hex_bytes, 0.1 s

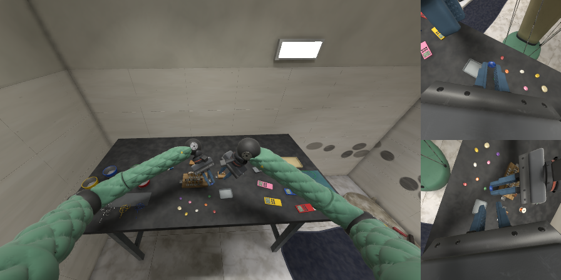R 63 549 433, -41 90 13, -60 -37 71, 24. L 3 629 447, 45 71 -54, -88 23 -42, 16. Camera 771, 0 61 79, 100 0 0

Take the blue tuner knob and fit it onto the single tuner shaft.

800800800800800800C8D8057637FA8668D8829E5E
